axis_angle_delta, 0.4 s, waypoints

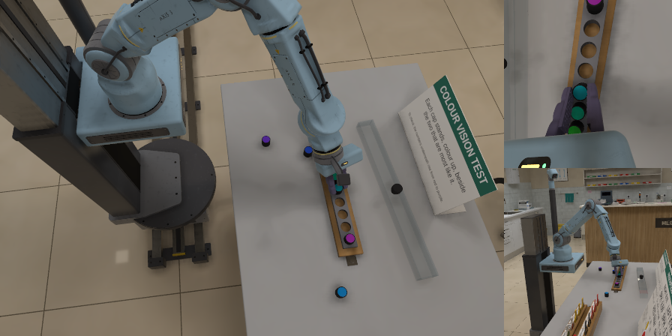R 546 -369 42, 19 -55 -82, -95 -32 0, 21. Base. Camera 320 -659 837, 4 42 -91, 99 -13 -2

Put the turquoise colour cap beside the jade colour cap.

position: 0.0 0.0 -0.6; gripper: 0.0
base: 0.0 0.0 0.0
